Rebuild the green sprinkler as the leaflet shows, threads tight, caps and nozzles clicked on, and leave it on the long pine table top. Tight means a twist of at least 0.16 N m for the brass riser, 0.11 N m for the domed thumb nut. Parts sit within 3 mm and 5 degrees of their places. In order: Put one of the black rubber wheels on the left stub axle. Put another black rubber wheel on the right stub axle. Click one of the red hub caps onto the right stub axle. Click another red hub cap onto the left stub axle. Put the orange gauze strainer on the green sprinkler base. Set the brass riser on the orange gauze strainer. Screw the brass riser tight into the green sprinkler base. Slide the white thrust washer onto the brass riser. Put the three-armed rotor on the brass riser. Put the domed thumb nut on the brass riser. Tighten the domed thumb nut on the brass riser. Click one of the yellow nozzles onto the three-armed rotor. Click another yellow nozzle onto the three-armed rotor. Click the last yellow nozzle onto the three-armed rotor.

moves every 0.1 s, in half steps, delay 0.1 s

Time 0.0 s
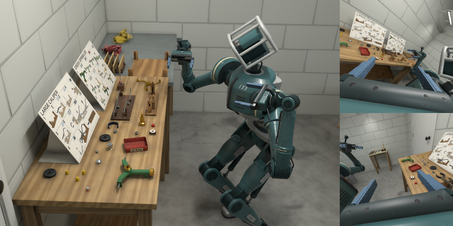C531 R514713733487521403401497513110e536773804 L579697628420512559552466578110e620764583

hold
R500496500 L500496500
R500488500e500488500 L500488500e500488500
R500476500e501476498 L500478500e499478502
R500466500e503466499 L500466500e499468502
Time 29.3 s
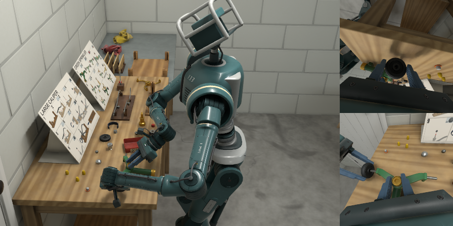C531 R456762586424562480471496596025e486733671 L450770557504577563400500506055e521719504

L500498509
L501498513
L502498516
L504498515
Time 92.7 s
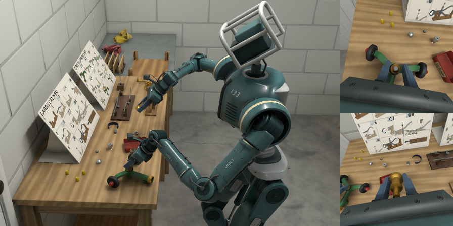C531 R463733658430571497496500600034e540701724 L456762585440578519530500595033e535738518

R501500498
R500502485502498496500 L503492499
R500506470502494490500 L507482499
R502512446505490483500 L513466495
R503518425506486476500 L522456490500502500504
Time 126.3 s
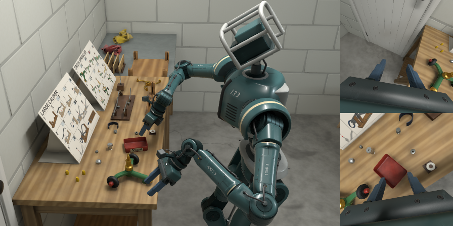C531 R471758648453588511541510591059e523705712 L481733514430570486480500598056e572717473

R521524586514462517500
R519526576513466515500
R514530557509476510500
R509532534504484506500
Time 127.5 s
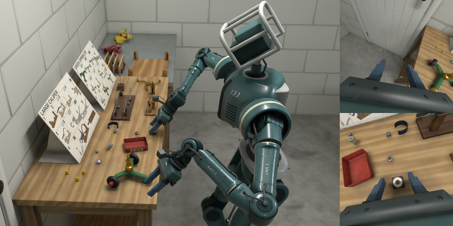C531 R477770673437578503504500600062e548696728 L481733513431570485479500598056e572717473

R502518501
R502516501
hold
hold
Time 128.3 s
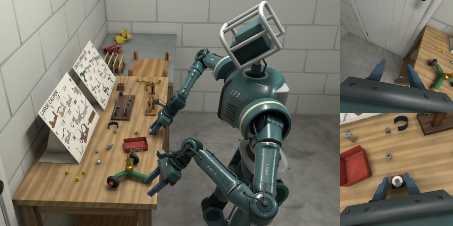C531 R477774672437578503504500600038e547698728 L481733513431570485479500598056e572717473

hold
hold
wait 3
R500496500
R500488500
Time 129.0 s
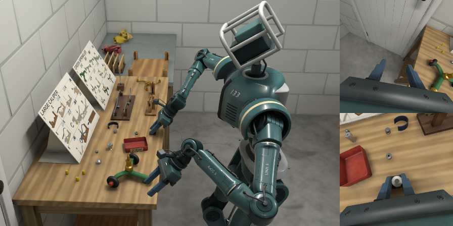C531 R477774672437578503504500600027e547698728 L481733513431570485479500598056e572717473

R499472497
R497458492
R493450475500494500500
R492448455500490500500
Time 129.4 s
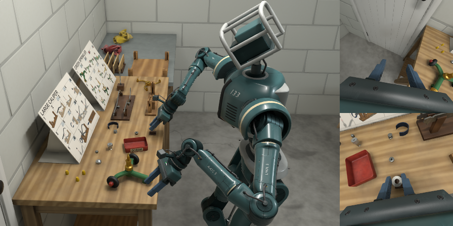C531 R477767671437578502503500600027e548696728 L481733513431570485479500598056e572717473

R486452428500486500500
R482460411500482500500
R480464402500478500500e431518463
R479466399500478500500
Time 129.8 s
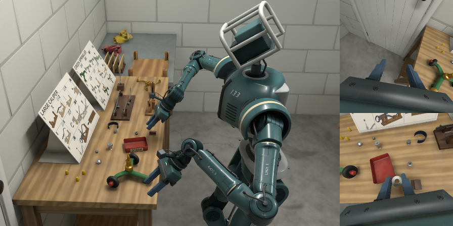C531 R473757654437578495491500600027e540698725 L481733513431570485479500598056e572717473

R479468399500478500500
R480468397499478502500
R482466398499480502500
R482466398500480500500
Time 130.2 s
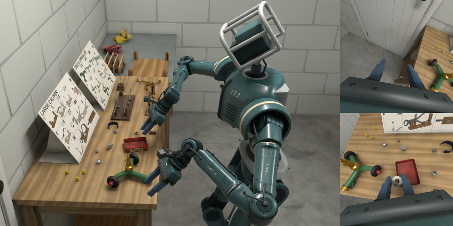C531 R469749631439578484475500597027e524702714 L481733513431570485479500598056e572717473

R480466397500478500500
R480466397500478500500
R481466400498478499500
R483468401497478501500
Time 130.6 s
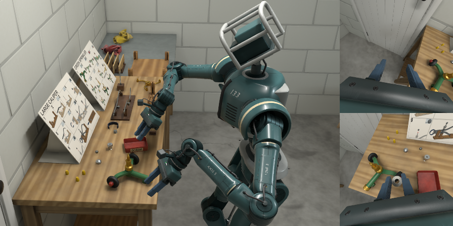C531 R464742608443578475459500591027e510702698 L481733513431570485479500598056e572717473

R484476412499482502500
R487488426500486500500
R491504450500490500500
R496518474499494502500
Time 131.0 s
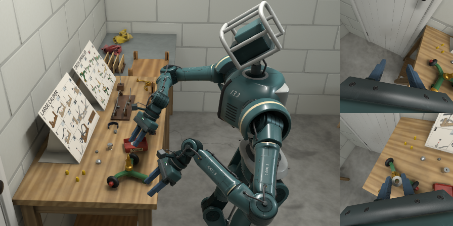C531 R461738590446578467448500585027e502701683 L481733513431570485479500598056e572717473

R499522488
R499518497500498500500
R500510500
hold
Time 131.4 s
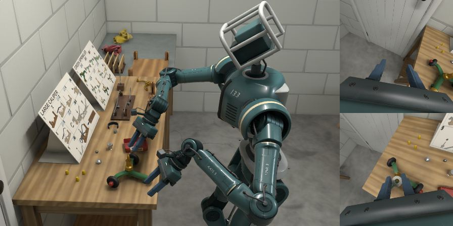C531 R460742588447578466446500584027e501703680 L481733513431570485479500598056e572717473

hold
hold
R484504491
R471506483
R474504484
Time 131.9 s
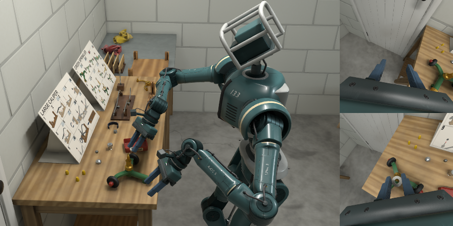C531 R459742587447578466446500584027e501703679 L482733513431570485479500598056e572717473

R483502490
R492502494
R496508498
R500514500
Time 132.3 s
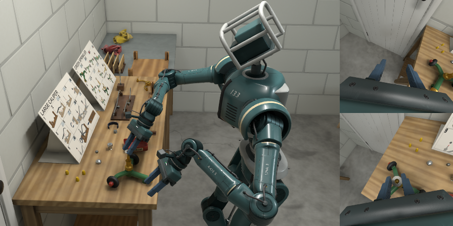C531 R455743584447578466446500584027e500703676 L481733513431570485479500598056e572717473

R500518500
R500518500
R500516500
R500514500
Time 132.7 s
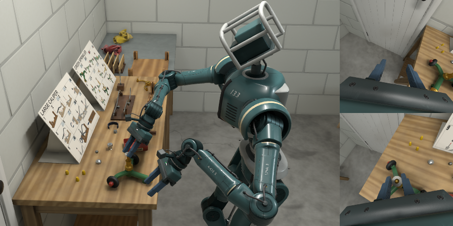C531 R455747584447578466446500584027e500705676 L481733513431570485479500598056e572717473

R502512501
R502508501
hold
hold
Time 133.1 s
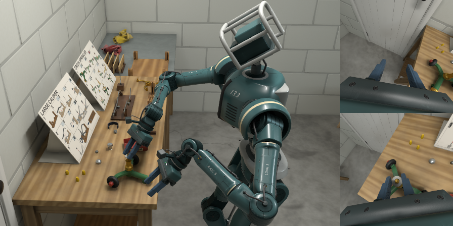C531 R455749584447577466446500584027e501706676 L481733513431570485479500598056e572717473

hold
R499510502
R500518500
R500520500
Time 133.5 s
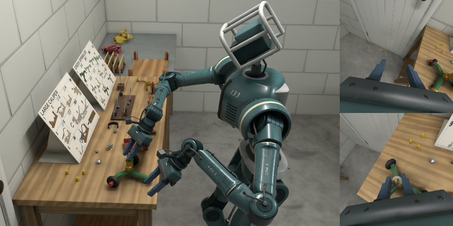C531 R455751584447578466446500584027e501707676 L481733513431570485479500598056e572717473

R500516500
R500512500
R499508502
hold
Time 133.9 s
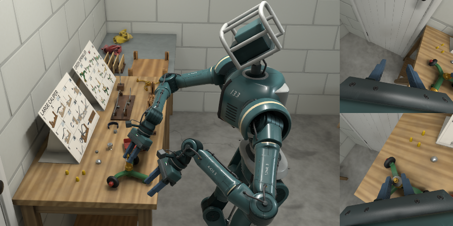C531 R455754584447578466446500584027e501708676 L481733513431570485479500598056e572717473

hold
hold
R502500501500500500521
hold
R500500500
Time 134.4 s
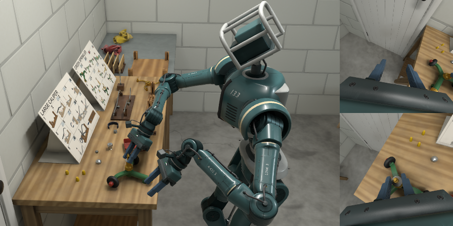C531 R455754585447578466446500584031e501709676 L481733513431570485479500598056e572717473

hold
hold
hold
R502494501
R504488502
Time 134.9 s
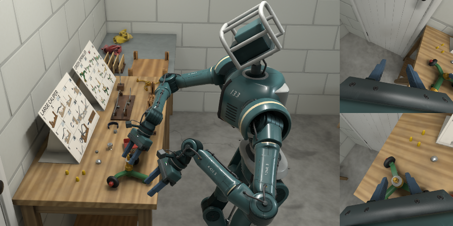C531 R455754585447578466446500584048e501709676 L481733513431570485479500598056e572717473

R507476505
R513458510500502500500
R517448525500506500500
R521448546500510500500
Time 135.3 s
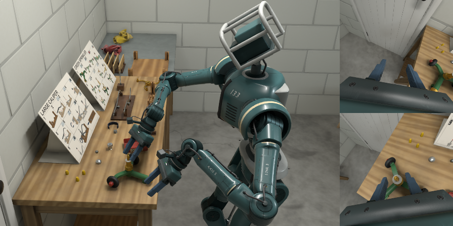C531 R457748586447577466446500584048e501706678 L481733513431570485479500598056e572717473

R519456572500518500500
R513468595500528500500
R509480613498534499500
R508486621498536499500
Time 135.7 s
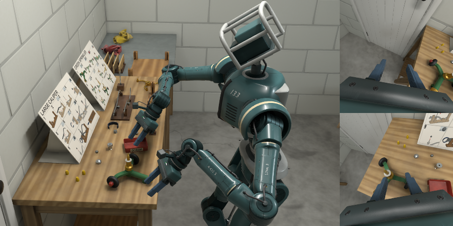C531 R461739601442577474459500591048e505702689 L481733513431570485479500598056e572717473

R510490627501536498500
R513490630503536499500
R516492632502536501500
R517492630500536500500
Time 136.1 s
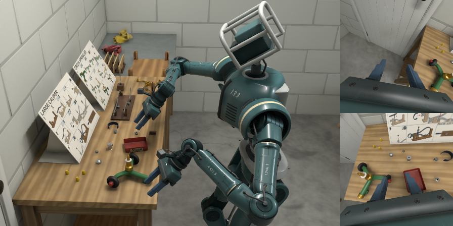C531 R463736629437577490485501599048e516699707 L481733513431570485479500598056e572717473

R519492631501536498500
R523494631501534498500
R526494629501532498500
R528494630503534499500
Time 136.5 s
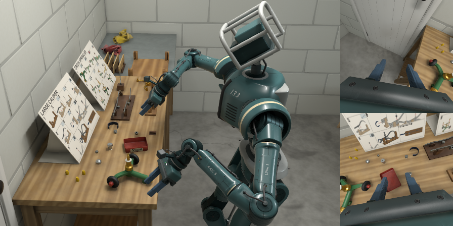C531 R468734658437577506511501599048e534694722 L481733513431570485479500598056e572717473

R529494627502534501500
R531496623502534501500
R535496625503534499500
R535498623503532499500
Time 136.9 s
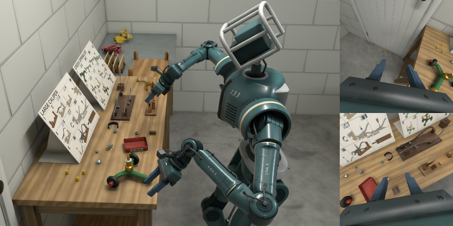C531 R475732686441577523536500593048e555686731 L481733513431570485479500598056e572717473

R538498622502532501500
R541498621502534501500e578476502
R546500619503534499500e573482497
R549502618503534499500e564482493
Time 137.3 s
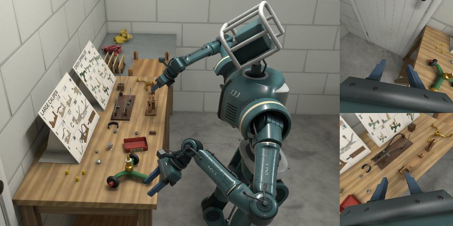C531 R484732714448577538559499581048e575679733 L481733513430570485479500598056e572717473

R552506615503536499500e556482492
R555506614504536502500e552484490
R559508614504538502500
R564510612504538502500
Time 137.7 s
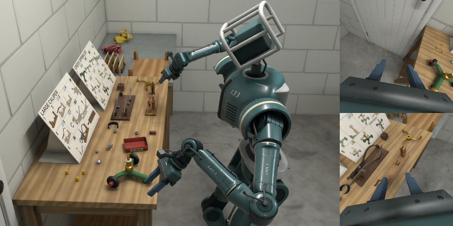C531 R496733740460576552578498563048e588675731 L481733513431570485479500598056e572717473

R569516607504538502500
R573518602504540502500e526496492
R576520599504540500500e520500494
R581526595506540501500e518498495
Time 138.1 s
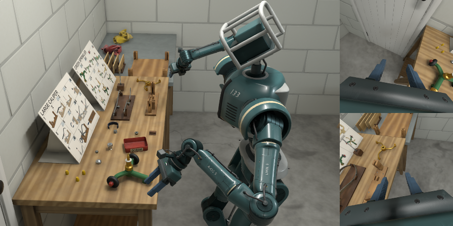C531 R511736764477574563593498536048e595673729 L481733513431570485479500598056e572717473

R581530588505540502500e512500497
R579530579505538504500e510504498
R568526563504532502500
R551520547502522501500 L500500500
